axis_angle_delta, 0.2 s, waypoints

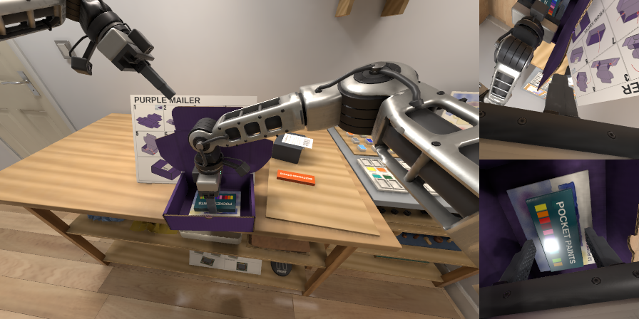R 435 18 44, 0 1 -100, -99 16 0, 72. L 537 98 316, -11 -61 -79, 98 4 -17, 0. Base. Head -8 38. Camera 126 -12 425, 78 -11 -62, -14 -99 0

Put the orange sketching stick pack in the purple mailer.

right position: -0.3 -0.8 4.2; rotation: -0.51 0.11 -0.85 0.6
left position: 0.0 0.0 0.0
base: 0.0 0.0 0.0
head: 0.1 -0.1
